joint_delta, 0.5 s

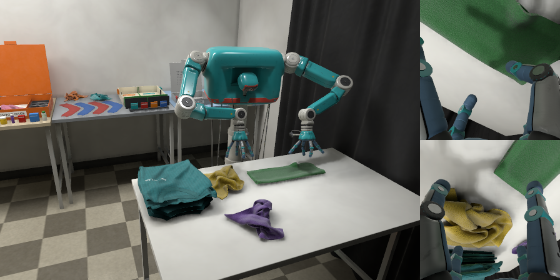R joints 50 26 -87 111 29 -86 99, 334 -68 913, 34 1 -94, 94 1 34, 126, tips 0 -70 124, 68 0 127, 0 70 124, -70 0 124. L joints 39 65 -80 122 31 -62 81, 357 299 912, 34 0 -94, -94 1 -34, 59, tips 0 36 123, 96 0 108, 0 -36 123, -92 0 112. Torso joints 625. Base. Camera 1773 -473 1615, -91 15 -39, 15 99 3

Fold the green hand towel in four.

R501596509586538522450462t500517499i481500497m500477499r522500499 L539552466504576568338499t500500500i501500499m500500500r497500497 B500500500
